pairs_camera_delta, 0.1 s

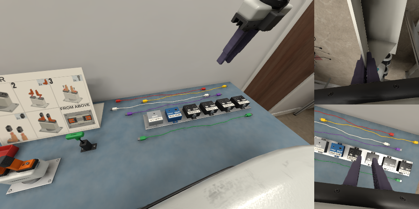R 261 -174 402, -10 47 88, 94 -25 24, 28. L -561 609 139, 53 61 58, -37 -45 81, 3. Base. Head -20 46. Camera 1333, 0 -70 -72

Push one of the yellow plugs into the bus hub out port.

R: position x=-1 y=+0 z=+0 rotation rx=+0.0 ry=+0.1 rz=+0.0 | L: position x=+1 y=+0 z=-2 rotation rx=+0.1 ry=+0.0 rz=-0.1 grip=-2 | base forward=+0 left=+0 turn_left=+0.1 | head pan=+0.1 tilt=-0.1
